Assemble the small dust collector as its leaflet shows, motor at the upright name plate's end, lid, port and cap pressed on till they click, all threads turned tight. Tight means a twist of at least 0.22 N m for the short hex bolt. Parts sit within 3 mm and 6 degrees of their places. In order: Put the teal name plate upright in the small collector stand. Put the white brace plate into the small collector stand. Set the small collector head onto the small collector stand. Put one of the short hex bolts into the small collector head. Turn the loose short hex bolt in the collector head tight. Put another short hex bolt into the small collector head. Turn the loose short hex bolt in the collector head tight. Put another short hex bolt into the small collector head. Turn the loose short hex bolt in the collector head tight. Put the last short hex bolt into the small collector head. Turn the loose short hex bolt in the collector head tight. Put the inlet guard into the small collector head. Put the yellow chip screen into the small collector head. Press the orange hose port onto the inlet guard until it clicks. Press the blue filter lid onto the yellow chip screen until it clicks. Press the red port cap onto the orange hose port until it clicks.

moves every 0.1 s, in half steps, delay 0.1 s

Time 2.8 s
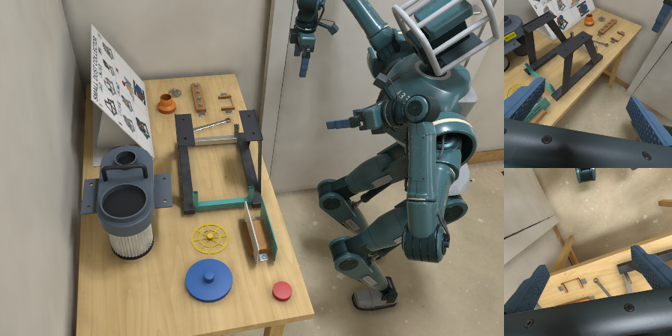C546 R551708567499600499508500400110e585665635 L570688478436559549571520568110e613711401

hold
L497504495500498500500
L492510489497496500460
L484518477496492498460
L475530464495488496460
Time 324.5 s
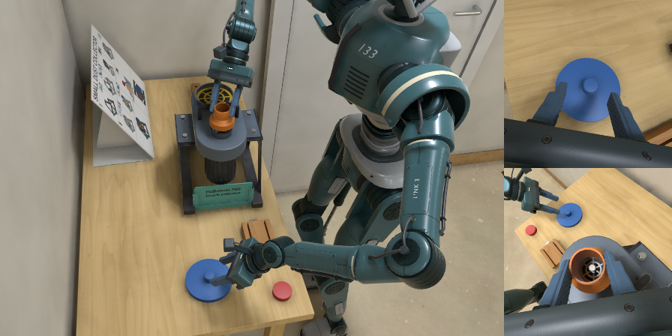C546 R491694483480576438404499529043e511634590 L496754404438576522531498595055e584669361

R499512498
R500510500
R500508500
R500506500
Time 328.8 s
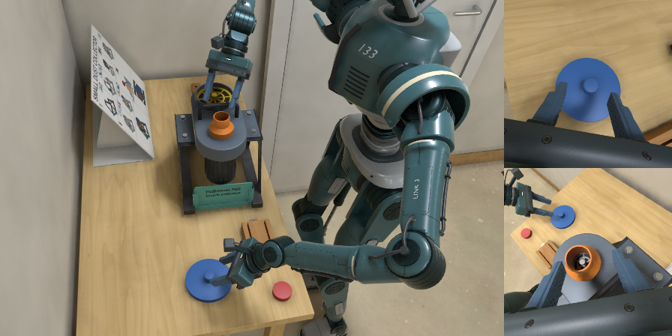C546 R488689490475575439407499537064e515634595 L496754404438576521530498595055e584670361

R444468578498530501500
R439474584498532501500
R439484587497532500500
R437496588498532501500
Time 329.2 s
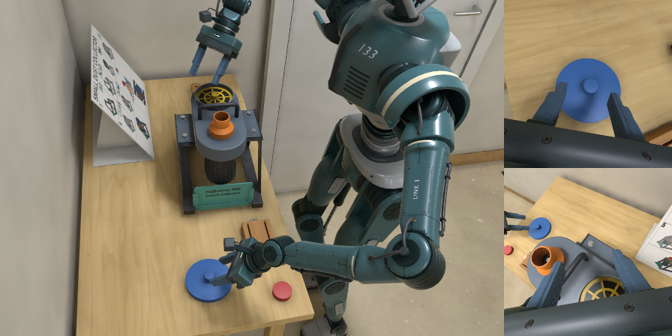C546 R476682508461574445418499557064e527634606 L496754404438576521530499595055e585670361

R439512587498534501500
R441524587498534501500
R446536584500532503500
R450548579500532503500
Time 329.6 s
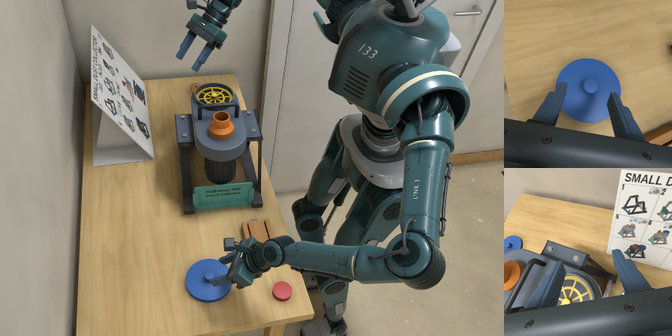C546 R463685527448573455435500576064e536639612 L496754404438576521530499595055e585670361

R454560574500528503500
R459568567500522503500
R466578563500516500500
R472582558500510500500e497508500
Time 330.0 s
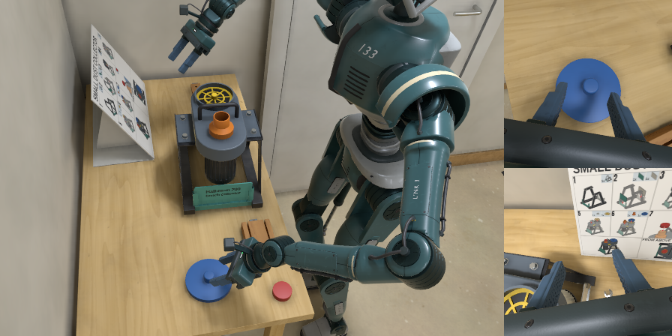C546 R453699543439571466450499587064e539643614 L496754404438576521530499595055e585670361

R476586553e492508496
R481590550e484510494 L500500500
R486592546e480512489
R490590548
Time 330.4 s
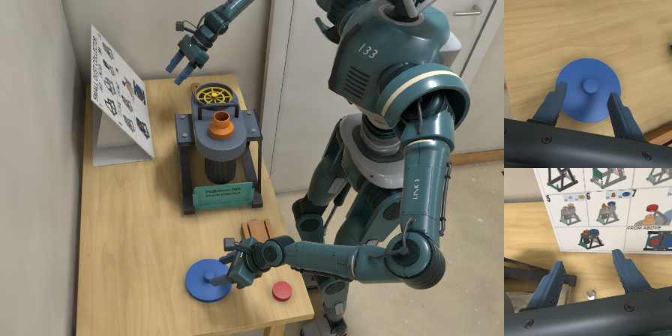C546 R449716553438572467453499588064e537645613 L496754404438576521530499595055e585670361

R497586551
R502580555
R506562554
R510544549
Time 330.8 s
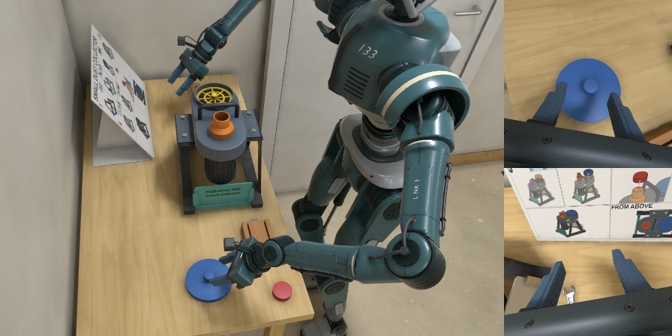C546 R448737566438572467452499588064e533648610 L496754404438576520530499595055e585670361

R509522538
R507506527500502500500
R502500513
hold
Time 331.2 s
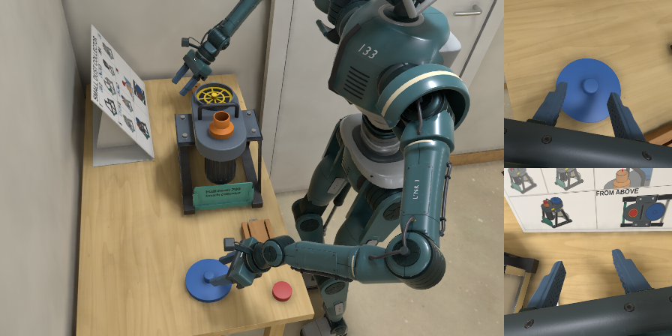C546 R450741573438571467453499588064e533648610 L496754404438576520530499595055e585670361

hold
L497506502
L492512506
L485522510
L480530514
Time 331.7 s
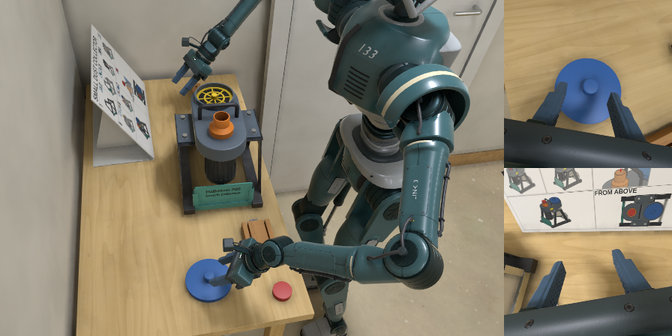C546 R450741573438571468453499588064e533648610 L495755404438576520530499595055e584671361

L480534514
L481536511
L484530509e488528518
L489522505e495522513
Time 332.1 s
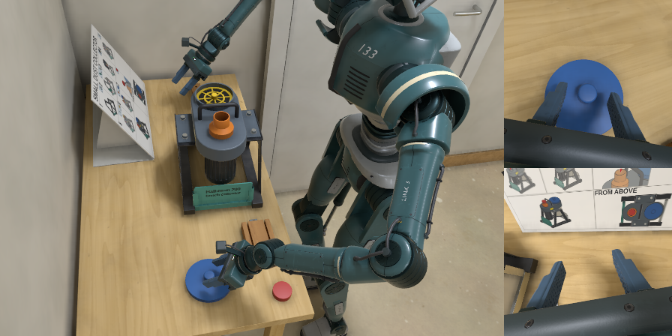C546 R450741573438571468453499588064e533648610 L491762407438576521530499595055e579677365

R501500502 L494516502
L497510500
hold
hold
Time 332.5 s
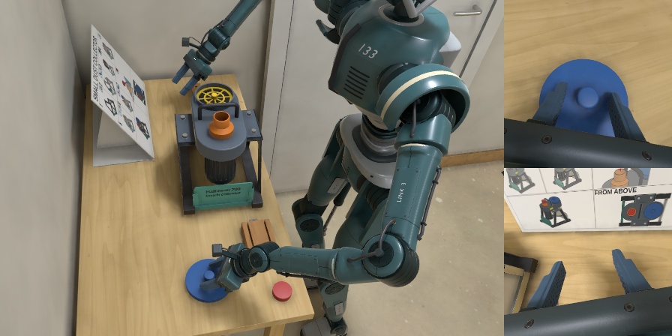C546 R450741573438571468453499588064e533648610 L489766408438576521530499595055e578680367

L500500500502500499460
L500500500502500499460
L500500500500500500460
L500500500500500500460
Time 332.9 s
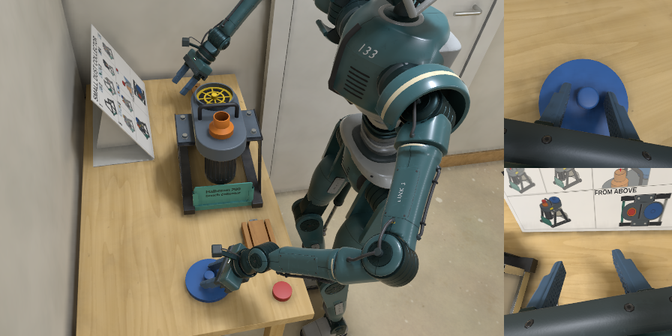C546 R450741573438571468453499588064e533648610 L489766408438576521530498595041e577680367

hold
hold
hold
hold
L500494500
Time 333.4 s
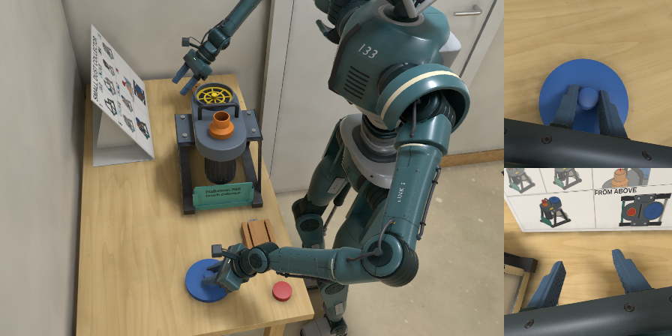C546 R450741573438571468453499588064e533648610 L489766408438576521530498595026e577680367

L500486500
L501472502
L501458504
L499438508
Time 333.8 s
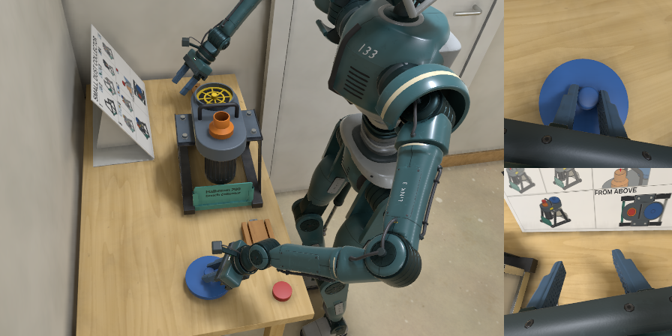C546 R450741573438571468453499588064e533648610 L489762408438576521530498595026e578679366

L499422516
L497410524e505460482
L496402529e500456483
L496400537e496462488
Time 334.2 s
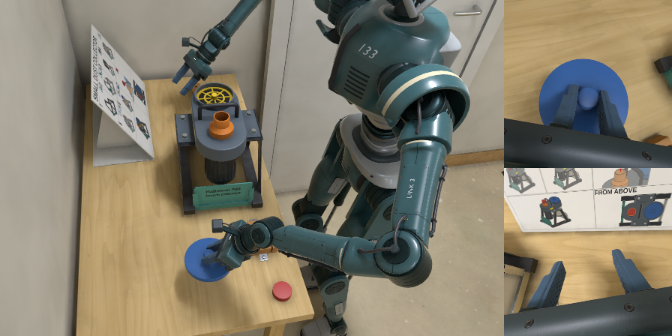C546 R450741573438571468453499588064e533648610 L489744412438576521530498595026e580671362

L495400542e493472493
L494402548e485474496
L492406552
L491412557
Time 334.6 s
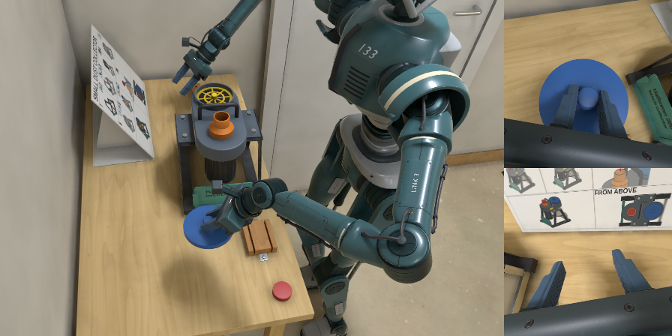C546 R450741573438571468453499588064e533648610 L488722421438576521530499595026e578664361

L490414563
L491418567
L490422573e437482525
L489428578500502500500e428480533
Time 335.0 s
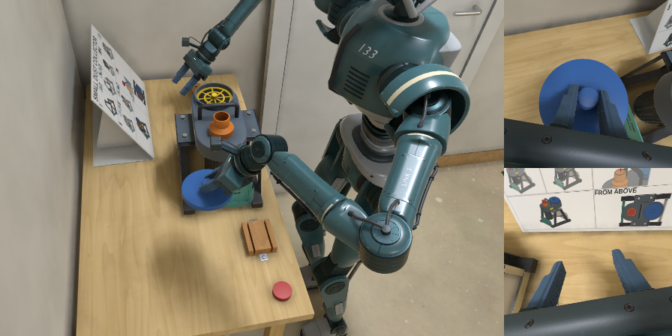C546 R450741573438571468453499588064e533648610 L486704435438576521530499595026e569661363

L490434583500504500500e427482539
L489440588501506502500e426482547
L488444591501506502500
L489450596500508500500
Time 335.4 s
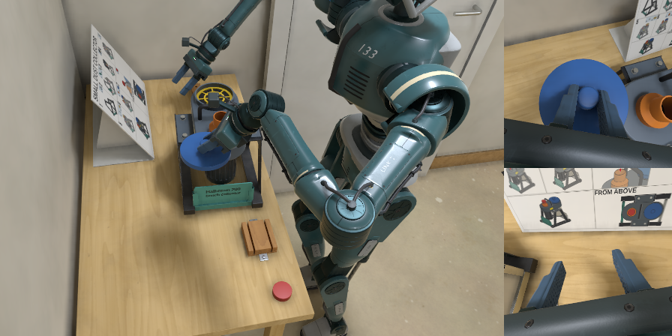C546 R450741573438571468453499588064e533648610 L484690453438576523533499594026e553657372

L488456598500508500500
L489464600501508502500
L490470602501508502500
L493478602500508500500
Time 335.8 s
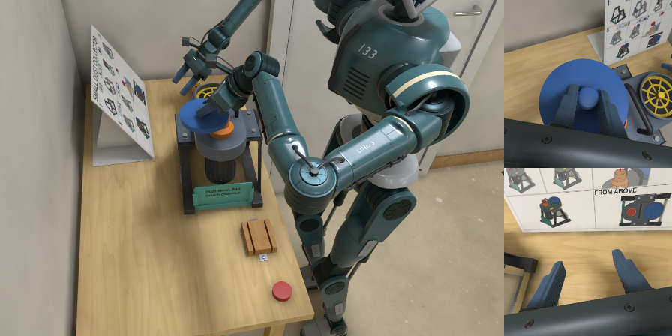C546 R450741573438571468453499588064e533648610 L482681475440575526539499592026e537653387

L493486602500510500500e456482580
L498496602500510500500
L499502600501508502500
L504514600501508502500
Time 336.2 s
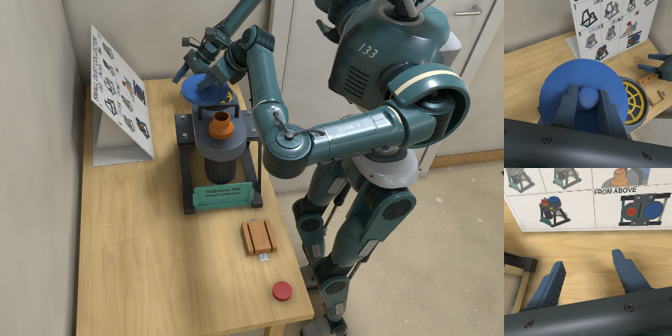C546 R450741573438572468453499588064e533648610 L481679498442576530545500589026e527650405

L509524596501508502500
L516538589500508500500
L520548581500508500500
L521552566503508500500
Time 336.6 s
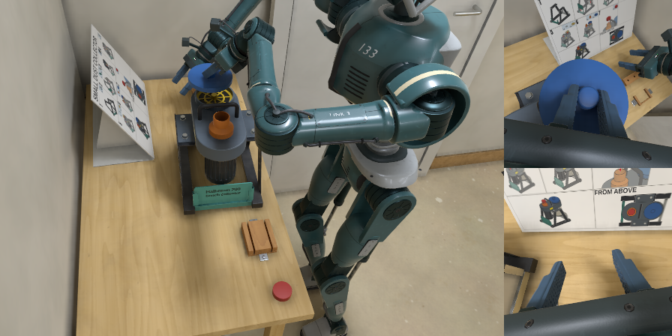C546 R450741573438572468453499588064e533648610 L484685518443576533550500587026e523652423

L523550547503506500500
L521540530500504500500
L514526517500504500500
L507512507
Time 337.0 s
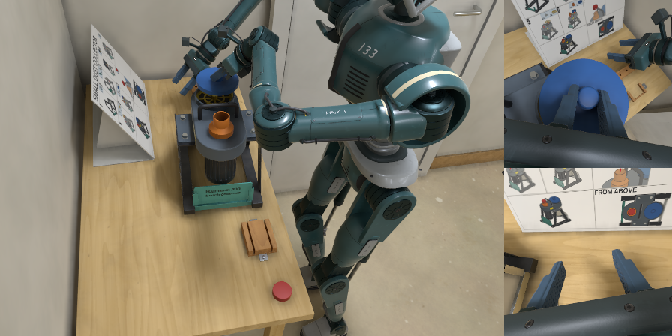C546 R450741573438571468453499588064e533648610 L488695527445575536554499584026e523658432

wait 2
L500500500
hold
L498502497
L494504492500500497500
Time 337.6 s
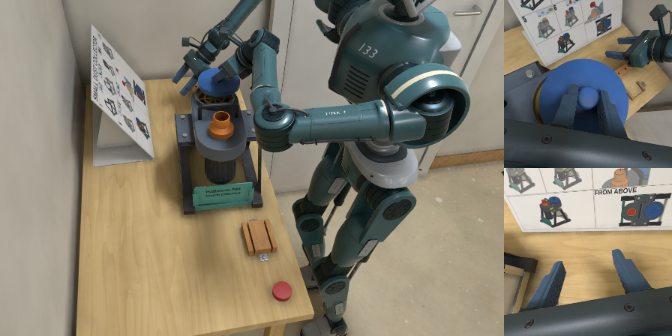C546 R450741573438571468453499588064e533648610 L489695528445575537554499584026e523659432

L491508484504500495500
L489510481505500497500
L489510481505500497500
L489508484505500497500
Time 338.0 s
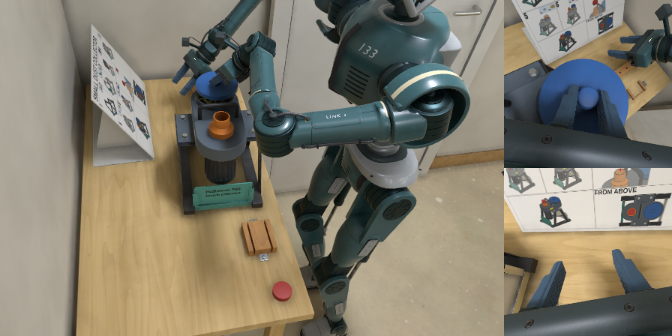C546 R450741573438571468453499588064e533648610 L487697525447576538554496584026e524660429

L490508485505500497500
L493506490503500498500
L497508495
L500510500
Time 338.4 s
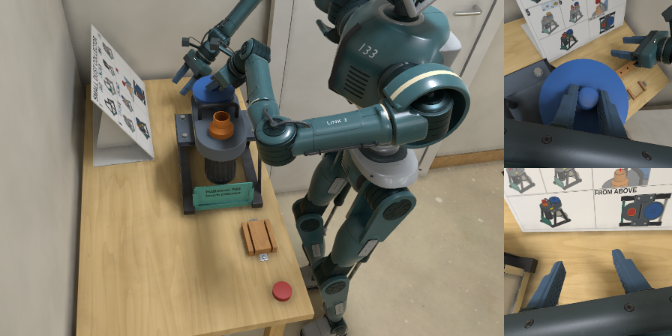C546 R450741573438571468453499588064e533648610 L485699522449576541554492584026e524662425

L502510503
L503506505
L503504505496500501500
L503506505495500503500
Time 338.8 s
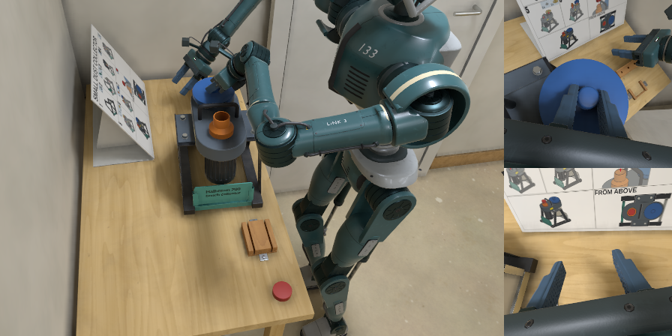C546 R450741573438571468453499588064e533648610 L485701522449576540554492584026e524663425

L502508503495500503500
L502508503495500503500
L501508502495500503500
L500508500
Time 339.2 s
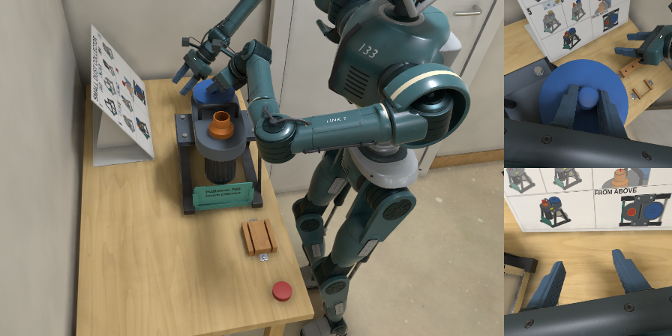C546 R450741573438571468453499588064e533648610 L485701523447576537554497584026e524662427

L500508500
hold
L500506500497500502500
hold
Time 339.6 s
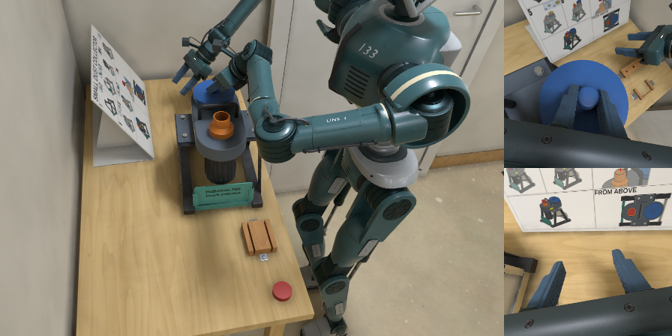C546 R450741573438571468453499588064e533648610 L486702523446576537554498584026e524662428

hold
L500508500
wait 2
L500506500
hold
L501506502
L502506499
L500504497
hold
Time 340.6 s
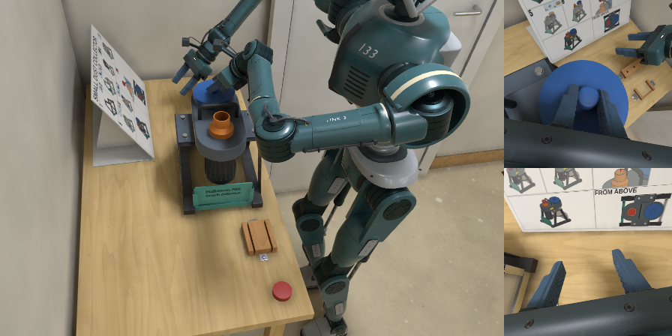C546 R450741573438571468453499588064e533648610 L486701523446576536554499584026e524662428

L499506498
L496506498
L497506500
hold
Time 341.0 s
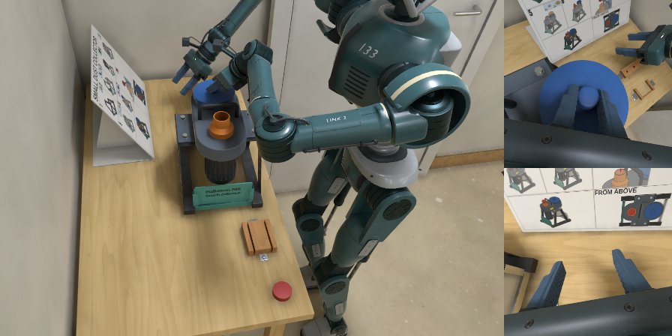C546 R450741573438571468453499588064e533648610 L486702523446576536554498584026e524662428

L496504501
L497506502
L500504503
hold
L501506502
hold
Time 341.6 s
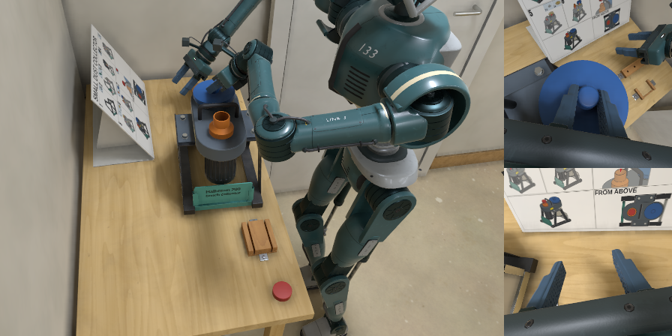C546 R450741573438571468453499588064e533648610 L486702523446576535554500584026e524662428

hold
L501506502
L500506500
hold
hold
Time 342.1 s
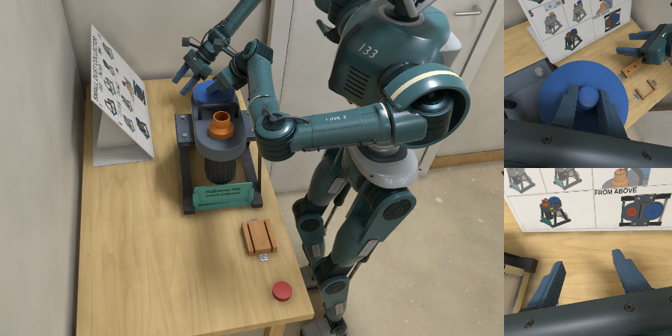C546 R450741573438571468453499588064e533648610 L486702523446576535554500584026e524662428

L500506500498500501500
L499506498497500502500
L499504498
L500504500
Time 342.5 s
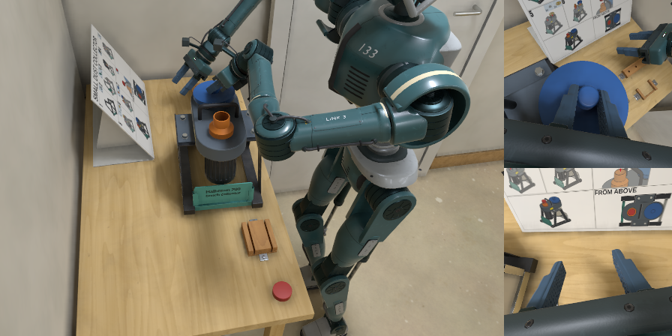C546 R450741573438571468453499588064e533648610 L485702523445576535554501584026e524662429

hold
L500506497
hold
L499506496
hold
L498504497497498500500
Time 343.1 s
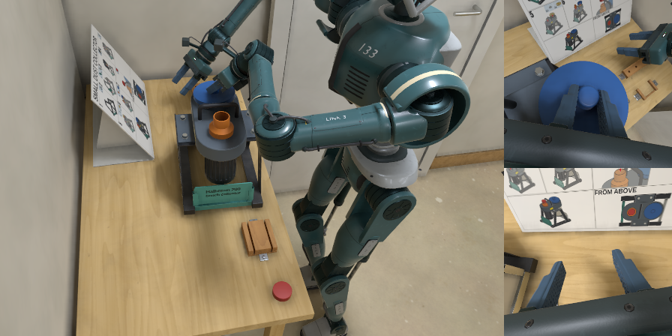C546 R450741573438571468453499588064e533648610 L486702523445576535554501584026e524662429

L499506498
hold
L498508497
L498508497497498500500
L498508497497498502500
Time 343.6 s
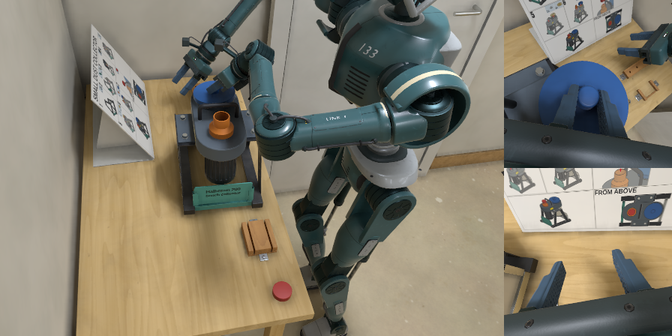C546 R450741573438571468453499588064e533648610 L486702523444576534554502584026e524662429

hold
L498508497498500504500
L498506497
hold
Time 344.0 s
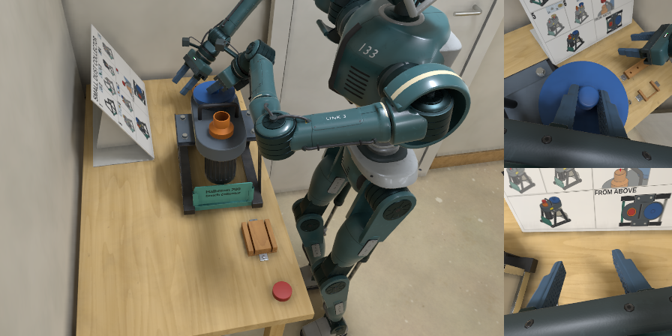C546 R450741573438571468453499588064e533648610 L486702523443575534553503584026e524662429

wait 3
L498504497
hold
L497506495
L494506495
L492506496
L489506495
hold
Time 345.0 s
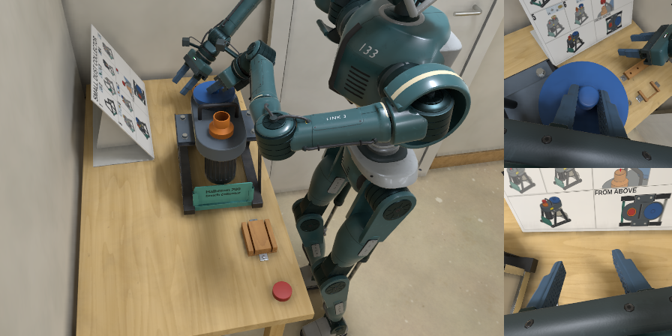C546 R450741573438571468453499588064e533648610 L486702523443575534554503584026e524662429

L489506498
L488506496
hold
L491506497
L493506497497496500500
L497506495
L499506496498498501500
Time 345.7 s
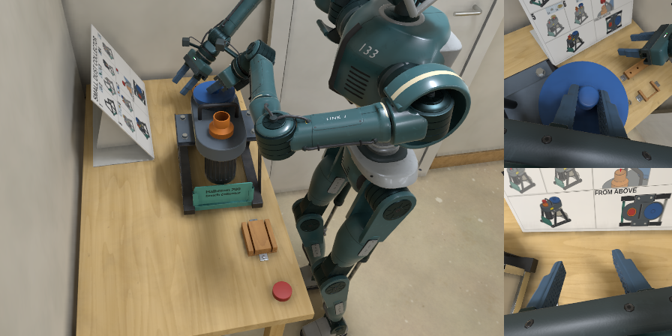C546 R450741573438571468453499588064e533648610 L486702523443575533553503584026e524662429

L500506497498500501500
L500506497498502501500
hold
L500506497497500500500
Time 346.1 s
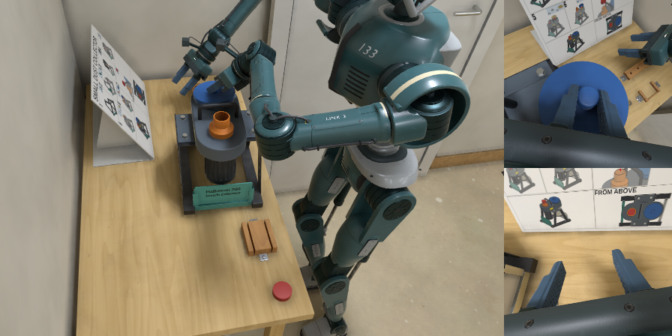C546 R450741573438571468453499588064e533648610 L486702523442574534554503584026e524662429

hold
L500506497497498500500
L499508498
L499508498499498498500
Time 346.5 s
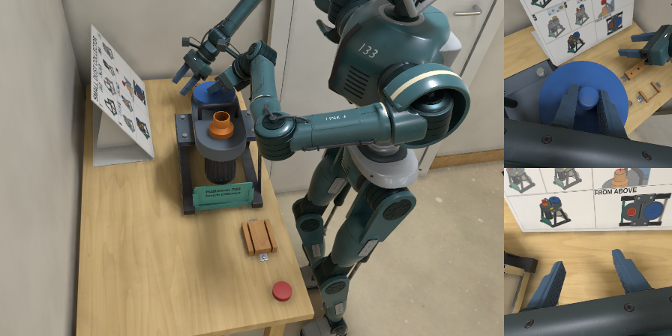C546 R450741573438571468453499588064e533648610 L486702523441574533553504585026e524662429

L499508498498498497500
hold
L499506498498500501500
L499506498498500504500
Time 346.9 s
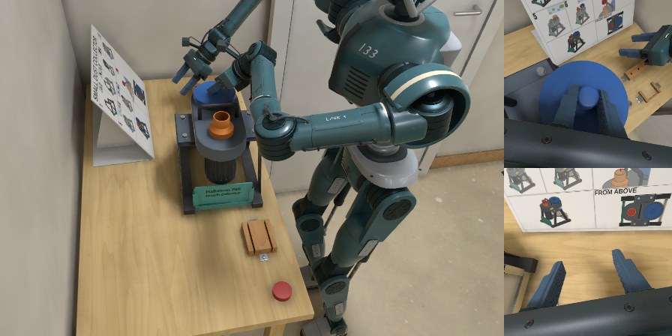C546 R450741573438571468453499588064e533648610 L486702523442574533552503585026e524662429

L497506500498500504500
hold
L496506498498498504500
L498500501500500500500
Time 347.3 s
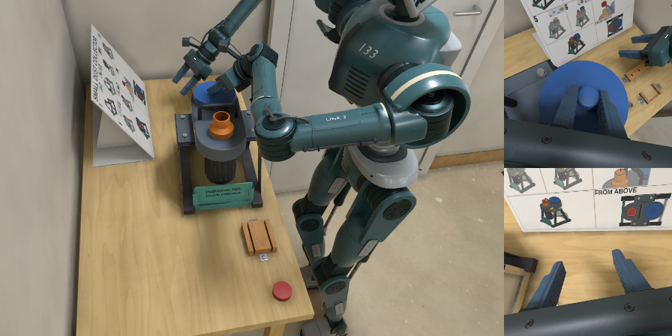C546 R450741573438571468453499588064e533648610 L486703523440573533553505585026e524662429

hold
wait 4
L498504501
L498506501
L498512501
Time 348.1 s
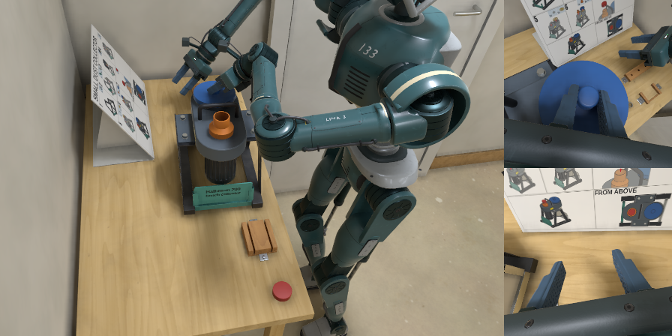C546 R450741573438571468453499588064e533648610 L486702523440573533553504585026e524662429

L498518501
L498522501
L498526501
L498528501
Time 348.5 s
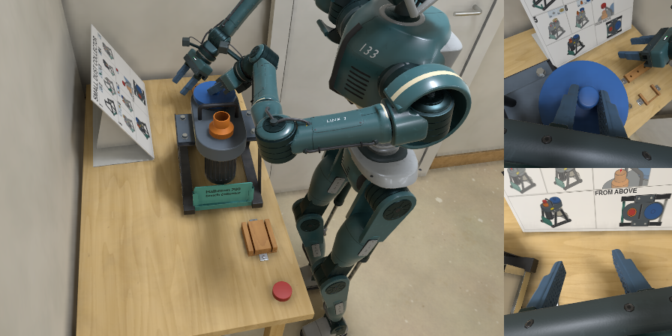C546 R450741573438571468453499588064e533648610 L486703523439572535552503585026e524664428

L498528501
L498524501
L497520502
L497516502
L498510504
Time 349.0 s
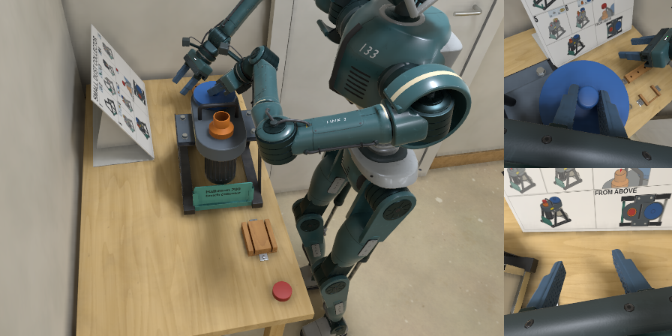C546 R450741573438571468453499588064e533648610 L486703523439571535552503585026e525664428

L498506504
L498504504
hold
hold
L498500504
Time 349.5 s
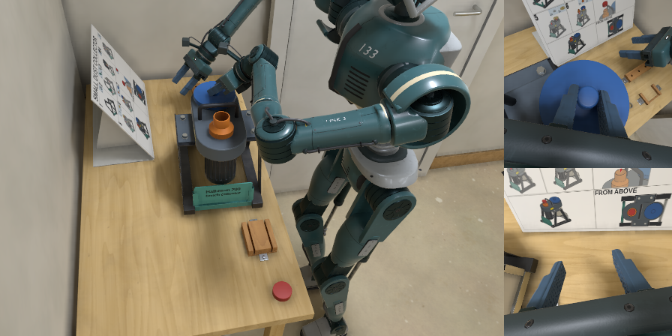C546 R450741573438571468453499588064e533648610 L486703523440573534552503586026e524664429

L498498504
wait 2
L498500501498502501520
L498502501500500500500
hold
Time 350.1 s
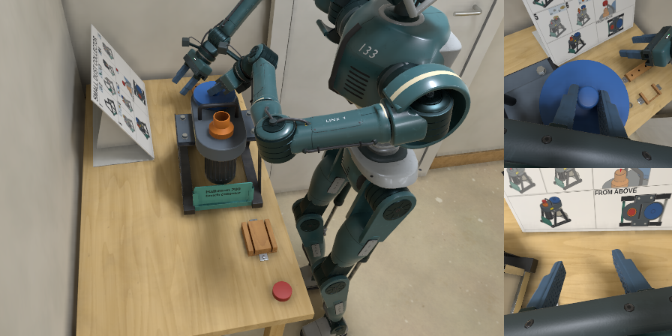C546 R450741573438571468453499588064e533648610 L486703523440573533552503586027e524664429

hold
hold
hold
L503496500
L506490498
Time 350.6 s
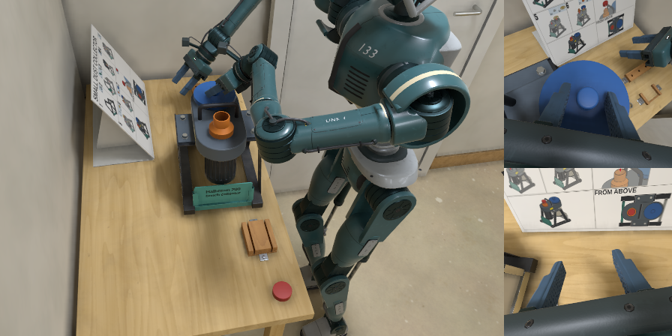C546 R450741573438571468453499588064e533648610 L486703523440573533552503586046e524664429

L507478495
L506468488500498500534
L506462474500494500500
L504460461500488500500
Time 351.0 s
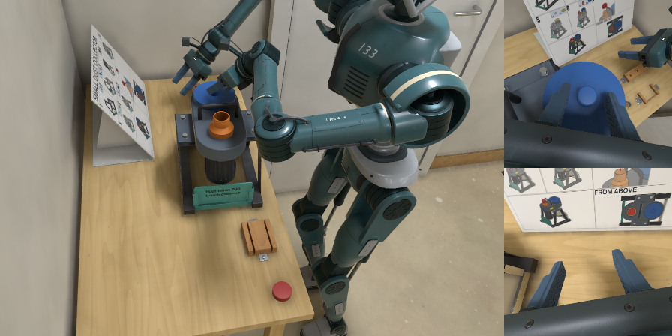C546 R450741573438571468453499588064e533648610 L487700522440573533552503586046e524662428

L500460441500480500500
L495464423499474498500
L499468411499470498500
L505474406502468499500
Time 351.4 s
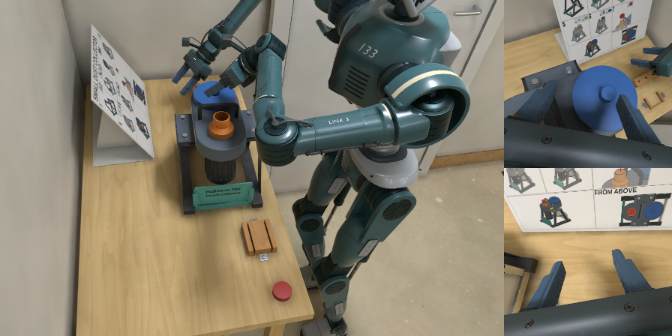C546 R450741573438571468453499588064e533648610 L487691509436573524539503592080e524658420

L513480403502466499500e512486443
L519488401499466498500e514490446
L529494405499466498500e516494450
L537502406500466497500e518476449
